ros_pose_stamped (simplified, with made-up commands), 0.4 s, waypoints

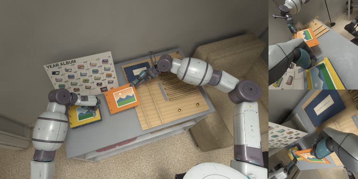R 797 147 166, -35 91 -24, 37 -10 -93, 0, tips 21 48 152, 30 66 154, 5 66 154. L 713 419 115, 0 -2 -100, -9 100 -2, 0, tips 21 -47 153, 30 -63 154, 5 -69 156. Base. Camera 320 239 1080, 43 -9 -90, -22 -98 0
right_pose: {position: {x: 0.7970, y: 0.1469, z: 0.1663}, orientation: {x: -0.742, y: -0.260, z: 0.017, w: 0.617}}
right_gripper: {position: 0.0000}
right_thumb: {thumb_x: 0.0215, thumb_y: 0.0481, thumb_z: 0.1523}
right_index: {index_x: 0.0295, index_y: 0.0657, index_z: 0.1535}
right_middle: {middle_x: 0.0050, middle_y: 0.0659, middle_z: 0.1540}
left_pose: {position: {x: 0.7126, y: 0.4186, z: 0.1146}, orientation: {x: -0.043, y: 0.999, z: -0.008, w: 0.001}}
left_gripper: {position: 0.0000}
left_thumb: {thumb_x: 0.0209, thumb_y: -0.0474, thumb_z: 0.1532}
left_index: {index_x: 0.0302, index_y: -0.0631, index_z: 0.1542}
left_middle: {middle_x: 0.0053, middle_y: -0.0688, middle_z: 0.1556}
base: {forward: 0.0000, left: 0.0000, turn_left: 0.000}

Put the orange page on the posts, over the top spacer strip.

right_pose: {position: {x: 0.7959, y: 0.2903, z: 0.1453}, orientation: {x: -0.749, y: -0.139, z: 0.138, w: 0.633}}
right_thumb: {thumb_x: 0.0237, thumb_y: 0.0696, thumb_z: 0.1440}
right_index: {index_x: 0.0289, index_y: 0.0528, index_z: 0.1480}
right_middle: {middle_x: 0.0062, middle_y: 0.0584, middle_z: 0.1497}
left_pose: {position: {x: 0.6865, y: 0.5800, z: 0.1126}, orientation: {x: -0.043, y: 0.999, z: -0.005, w: -0.001}}
left_gripper: {position: 0.0010}
left_thumb: {thumb_x: 0.0223, thumb_y: -0.0595, thumb_z: 0.1494}
left_index: {index_x: 0.0297, index_y: -0.0568, index_z: 0.1516}
left_middle: {middle_x: 0.0057, middle_y: -0.0631, middle_z: 0.1530}
base: {forward: 0.0002, left: 0.0001, turn_left: 0.000}
